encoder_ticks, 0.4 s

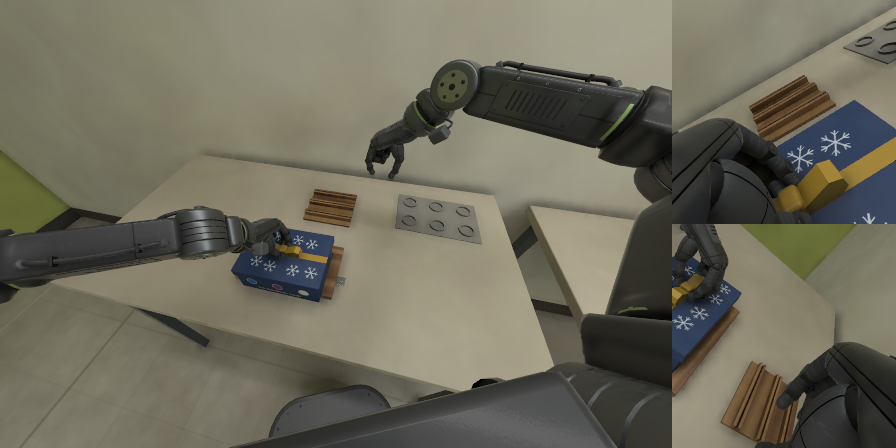R joints 116 56 -109 100 116 -57 -19, 526 -192 230, -2 -3 -100, 53 85 -3, 18, tips 13 18 105, 13 61 105, 5 36 62, -8 34 56, -18 33 50. L joints 91 49 -104 127 50 -47 75, 453 50 99, -7 -27 -96, -91 40 -5, 17, tips 13 -23 105, 20 -52 106, 5 -52 105, -9 -35 50, -18 -35 45. Torso joints 622. Base. Camera 131 -15 529, 65 -12 -75, -18 -98 0
3373,2683,807,3185,3366,1400,1827,18,13,18,105,13,61,105,5,36,62,-8,34,56,-18,33,50,3086,2603,866,3489,2620,1511,2905,17,13,-23,105,20,-52,106,5,-52,105,-9,-35,50,-18,-35,45,622,0,0,2048

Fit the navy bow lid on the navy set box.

3372,2684,807,3185,3366,1400,1827,18,13,17,104,13,60,105,5,37,62,-8,33,55,-17,32,50,3081,2590,852,3477,2614,1507,2905,1,13,-29,104,19,-48,105,5,-49,104,-9,-35,49,-18,-35,45,622,0,0,2048
